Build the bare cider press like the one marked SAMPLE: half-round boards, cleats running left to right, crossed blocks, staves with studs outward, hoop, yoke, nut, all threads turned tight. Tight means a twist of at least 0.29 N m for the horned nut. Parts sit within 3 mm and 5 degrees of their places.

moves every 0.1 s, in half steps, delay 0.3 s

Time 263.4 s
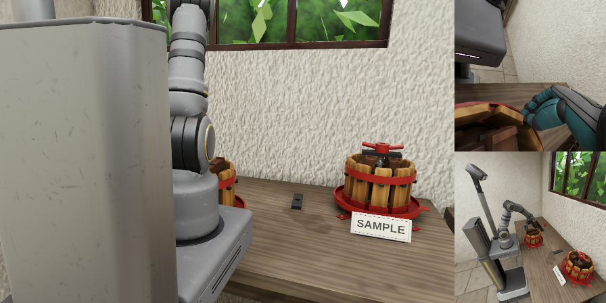C515 R457571458517598505405517473000t513540602i520542604m504540604e483471406

Rt502512495m500494497
Rt501513494i498494498m499493496
Rt502515493i498493497
Rt502515492m499492495
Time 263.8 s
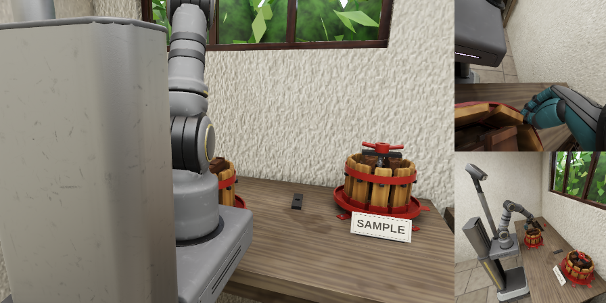C515 R457572458517598505405517473000t513541602i520542604m506540604e483471406

R503494500t499507496i499497499m497496498
R503476500t501516491i498493497m497492495
R503456503499498498500t502517491i497492497m498491495
R499440508499496498500t502518490i497490495m499491494
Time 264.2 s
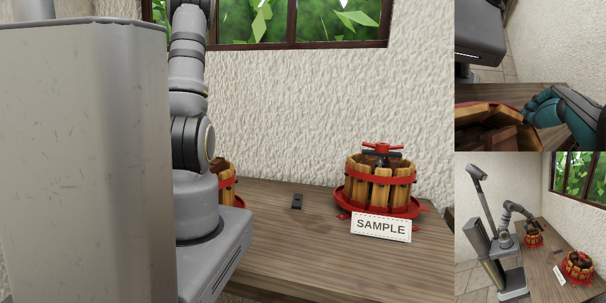C515 R457571458517598505405517473000t513541602i520542604m506540604e483471406

R495448528493486495500t501519490i496489495m497490494
R492468555488474492500t501520489i496488494m497489493
R488496584480460486500t502520489e487560607
R485518608477448480500t500512493i497494497m498492495e473592637
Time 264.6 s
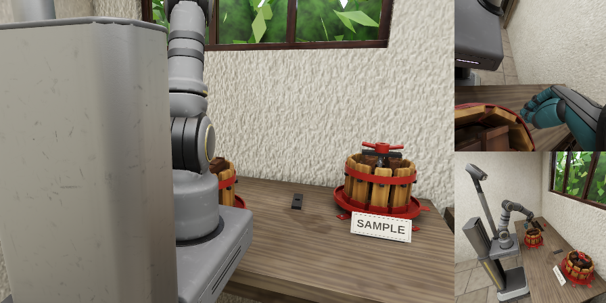C515 R457564458517598504406518472000t515542602i521543605m507540605e482470403

R488536605478448477500t499504498i497498500m499497499
R492548586483458480500t498494502i499502501m500505503
R502554554491472487500t498493502i499502501m500507503
R507556523496484493500i500501501m500507504
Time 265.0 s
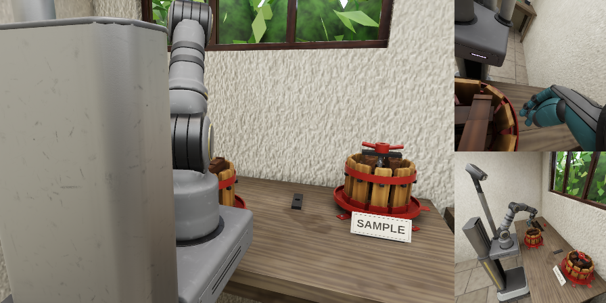C515 R455563473526597498417521448000t514546600i522541604m505534601e480478417

R510546505
R506528498
Rt498494502
Rt498494501m500506504
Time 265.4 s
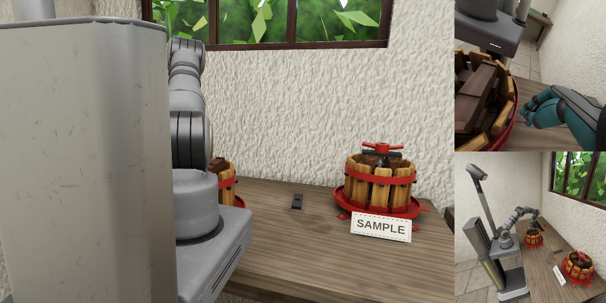C515 R455572482534594497429523433000t514544601i521545606m504535601e475494432

Ri501500500
Rm499507504
R504498499t497495501
R506498498i500501500
R509498498501500502500
R510500496
